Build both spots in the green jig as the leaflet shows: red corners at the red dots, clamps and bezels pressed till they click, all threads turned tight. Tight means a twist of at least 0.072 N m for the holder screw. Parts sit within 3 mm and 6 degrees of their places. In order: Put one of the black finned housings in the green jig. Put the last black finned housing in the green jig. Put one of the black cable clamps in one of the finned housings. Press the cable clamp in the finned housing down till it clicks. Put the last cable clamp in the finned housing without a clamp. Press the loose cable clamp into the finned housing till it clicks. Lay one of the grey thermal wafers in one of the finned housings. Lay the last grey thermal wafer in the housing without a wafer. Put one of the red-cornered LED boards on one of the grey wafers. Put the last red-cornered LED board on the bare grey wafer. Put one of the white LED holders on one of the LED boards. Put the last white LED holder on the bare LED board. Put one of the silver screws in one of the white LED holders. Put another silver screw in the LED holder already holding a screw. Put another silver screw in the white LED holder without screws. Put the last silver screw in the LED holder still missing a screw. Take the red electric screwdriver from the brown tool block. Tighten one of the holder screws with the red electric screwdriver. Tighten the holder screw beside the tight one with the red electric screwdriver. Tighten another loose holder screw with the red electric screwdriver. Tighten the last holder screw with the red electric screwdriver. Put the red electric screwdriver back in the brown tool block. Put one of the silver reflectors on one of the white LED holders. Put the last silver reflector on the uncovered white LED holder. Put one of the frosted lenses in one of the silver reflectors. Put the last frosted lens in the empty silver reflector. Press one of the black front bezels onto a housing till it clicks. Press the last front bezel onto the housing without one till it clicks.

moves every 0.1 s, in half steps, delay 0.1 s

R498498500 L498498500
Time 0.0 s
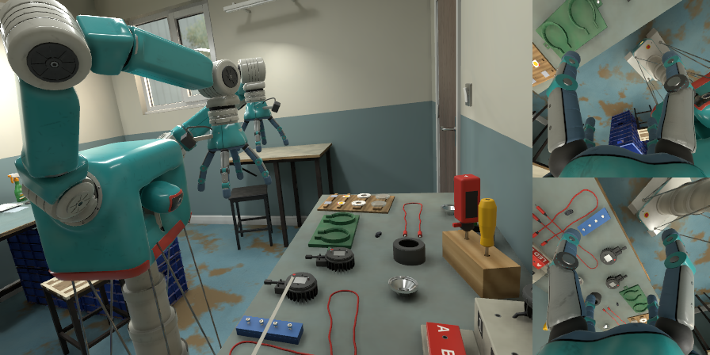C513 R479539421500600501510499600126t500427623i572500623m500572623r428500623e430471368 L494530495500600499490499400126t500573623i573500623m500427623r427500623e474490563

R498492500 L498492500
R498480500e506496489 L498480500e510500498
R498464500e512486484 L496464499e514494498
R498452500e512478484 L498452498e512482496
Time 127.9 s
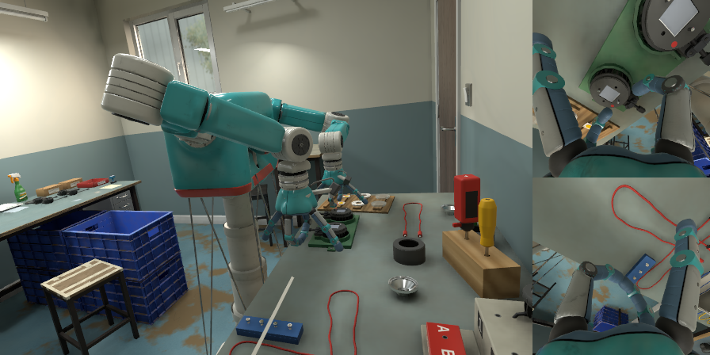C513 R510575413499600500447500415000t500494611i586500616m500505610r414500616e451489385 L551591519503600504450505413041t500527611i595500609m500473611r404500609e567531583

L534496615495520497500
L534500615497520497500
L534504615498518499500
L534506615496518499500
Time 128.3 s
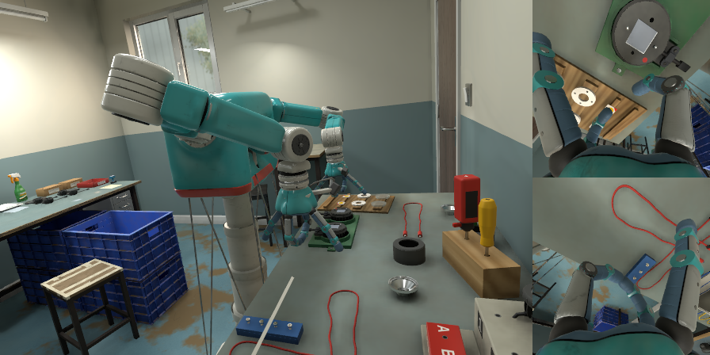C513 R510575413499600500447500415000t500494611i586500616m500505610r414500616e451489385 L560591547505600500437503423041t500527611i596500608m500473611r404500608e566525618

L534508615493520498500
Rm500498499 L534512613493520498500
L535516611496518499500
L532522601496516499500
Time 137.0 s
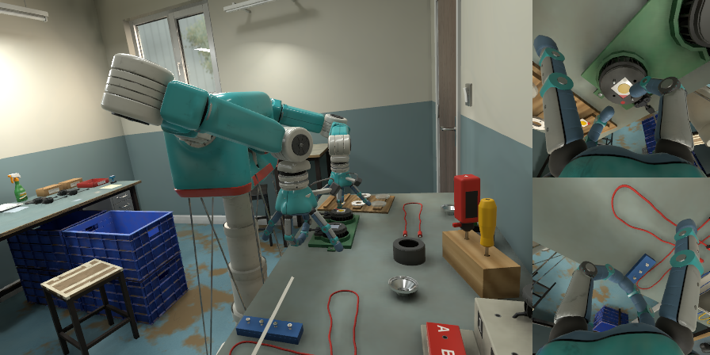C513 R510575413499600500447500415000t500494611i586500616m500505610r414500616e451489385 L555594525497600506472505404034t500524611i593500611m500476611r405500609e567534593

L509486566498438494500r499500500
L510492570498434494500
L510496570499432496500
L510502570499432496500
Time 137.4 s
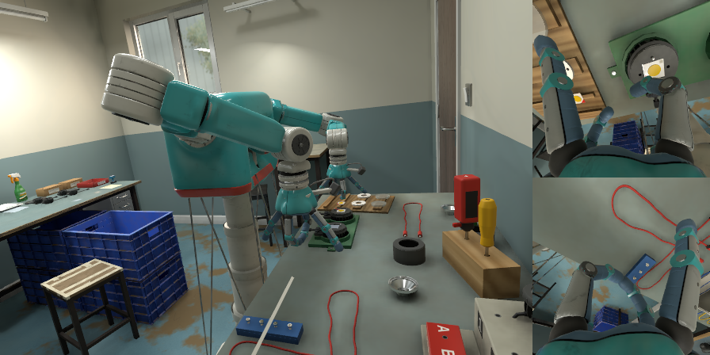C513 R510575413499600500447500415000t500494611i586500616m500505610r414500616e451489385 L558592538498600503515503401035t500524611i593500611m500476611r404500609e566533609

L510508570500432494500
L510512570502434493500
L512516567503434495500
L510522562503440495500
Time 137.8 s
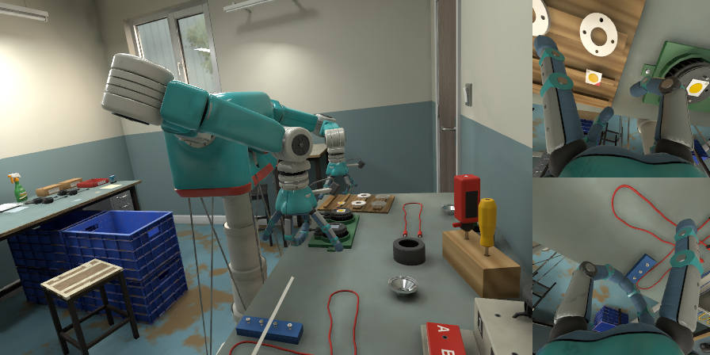C513 R510575413499600500447500415000t500494611i586500616m500505610r414500616e451489385 L560593553501600502561501421035t500524611i593500611m500476611r404500609e560534624

L508526554503448495500
L505526538501464498500
L502524522502480499500
L500514508502492499500
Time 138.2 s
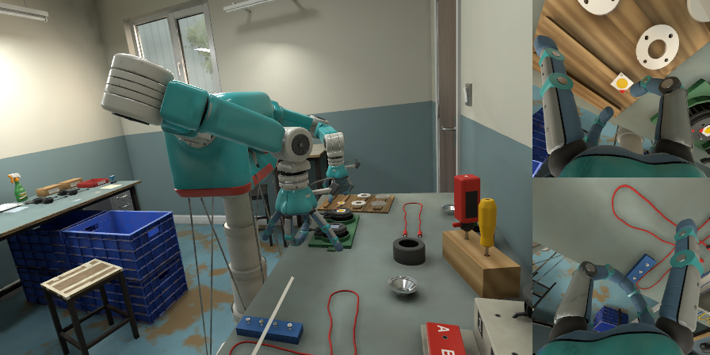C513 R510575413499600500447500415000t500494611i586500616m500505610r414500616e451489385 L562599565502600504586500450035t500524611i593500611m500476611r404500609e554536634

hold
hold
hold
hold
L503512497498498501500
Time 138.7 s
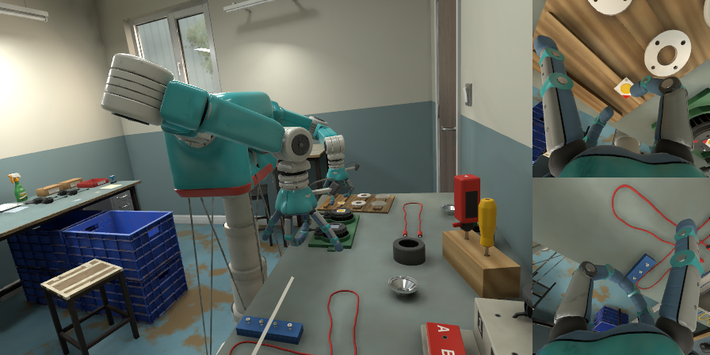C513 R510575413499600500447500415000t500494611i586500616m500505610r414500616e451489385 L563601566502600505588500453035t500524611i593500611m500476611r404500609e554537635

L504526493
L503530495
L501524498
L500514500499500498500
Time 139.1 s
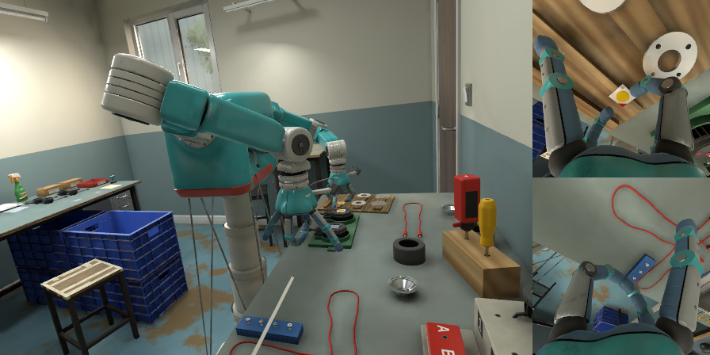C513 R510575413499600500447500415000t500494611i586500616m500505610r414500616e451489385 L564607565502600504589500454035t500524611i593500611m500476611r404500609e553540633

hold
hold
hold
Lt500495500m500505500
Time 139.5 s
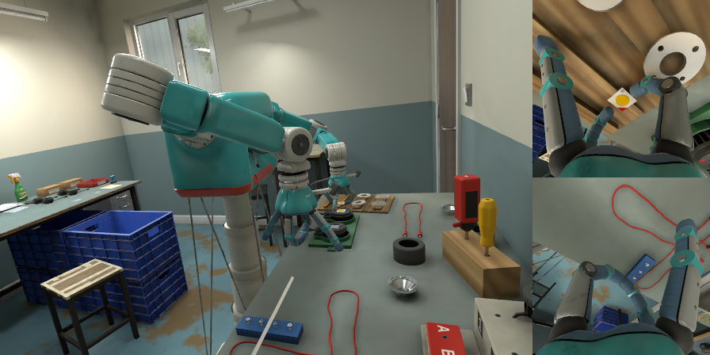C513 R510575413499600500447500415000t500494611i586500616m500505610r414500616e451489385 L564608565503600504589500454035t500524611i593500611m500476611r404500609e553541633

hold
Lt500495500m500505500
Lt500496500m500505500
Lt500497500m500505500
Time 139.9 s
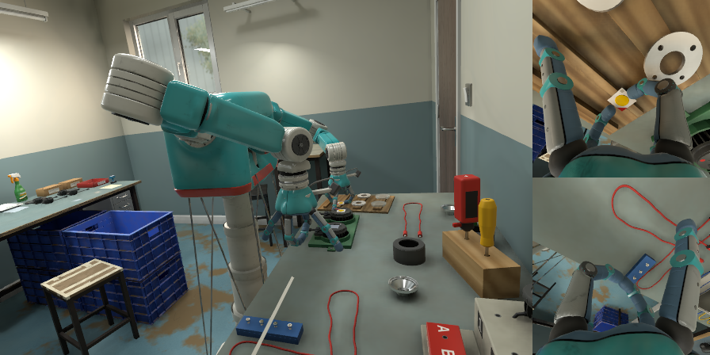C513 R510575413499600500447500415000t500494611i586500616m500505610r414500616e451489385 L564608565503600504589500454024t500519611i593500611m500481611r404500609e553541633

Lt500497500m500505500
Lt500500498m500503498
Lt500499498i501500499m500503497r502500502
Li499500500r503500503
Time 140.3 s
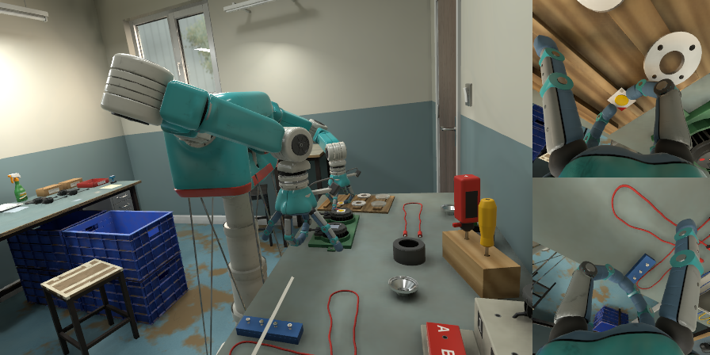C513 R510575413499600500447500415000t500494611i586500616m500505610r414500616e451489385 L564608565503600504589500454023t500518611i593500611m500482612r404500609e553541633

Lt500497499i499500501m500504498r504500503
Lm500504499
hold
Li500500499r504500503
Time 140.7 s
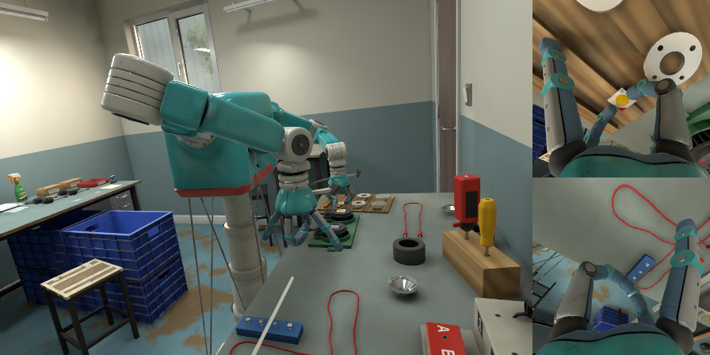C513 R510575413499600500447500415000t500494611i586500616m500505610r414500616e451489385 L564608565503600504589500454023t500518611i591500613m500482611r409500613e553541633

L498488499
L499472496500502500500
L494454479501512502500i497500502r503500502
L483444449499528502500
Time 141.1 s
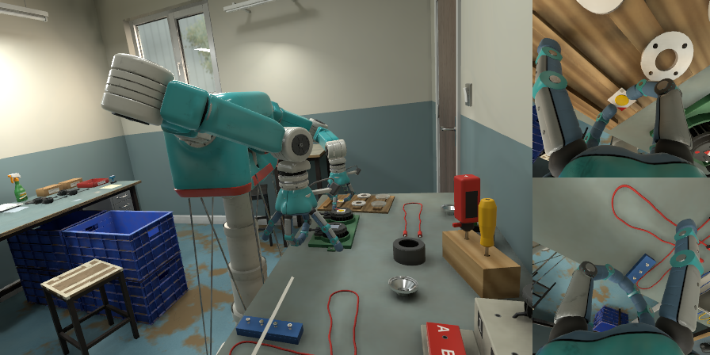C513 R510575413499600500447500415000t500494611i586500616m500505610r414500616e451489385 L563604564503600504588500452023t500518611i590500613m500482612r412500615e553540633

L475442422497546505500
L469448403498558507500
L465460391498562507500e541490394
L464468386498564507500
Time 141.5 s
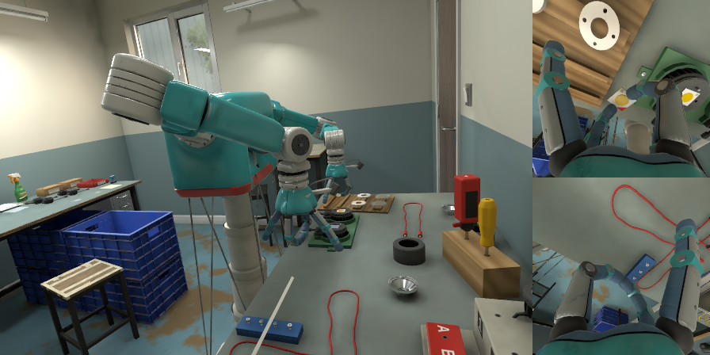C513 R510575413499600500447500415000t500494611i586500616m500505610r414500616e451488385 L557592543499600502561502421023t500518611i587500615m500482612r414500616e563537614

L464474386498566509500
L461478384500566508500
L463484382500568508500
L463490382500568508500
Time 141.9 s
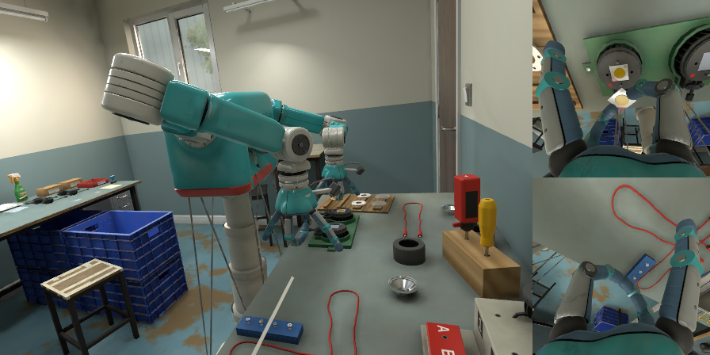C513 R510575413499600500447500415000t500494611i586500616m500505610r414500616e451488385 L549588517494600504514505401023t500518611i587500615m500482612r414500616e566534586

L465498389502564508500
L466504400502558506500
L473512423501546504500
L483518451501528502500
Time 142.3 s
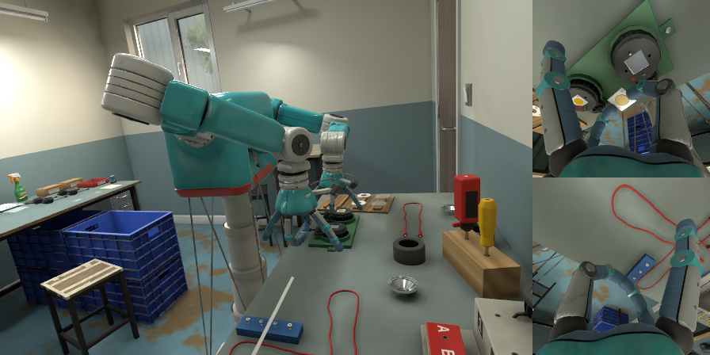C513 R510575413499600500447500415000t500494611i586500616m500505610r414500616e451488385 L542589498492599509475507403023t500518611i587500615m500482612r414500616e562532566

L493516477500514500500
L498506492
hold
hold
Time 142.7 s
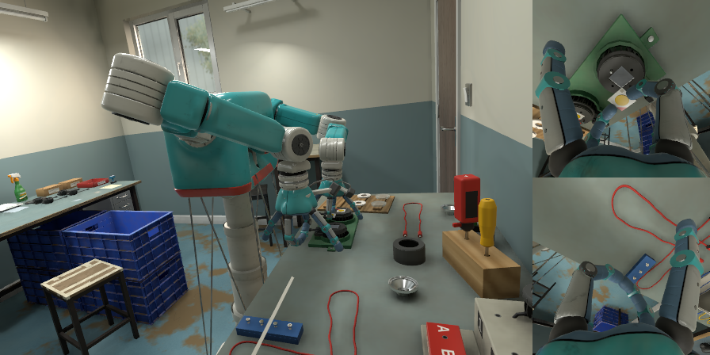C513 R510575413499600500447500415000t500494611i586500616m500505610r414500616e451488385 L541592493493599510466507406023t500518611i587500615m500482612r414500616e558532558

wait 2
L502510493
L505522488502502501500
L503526489
L502522493
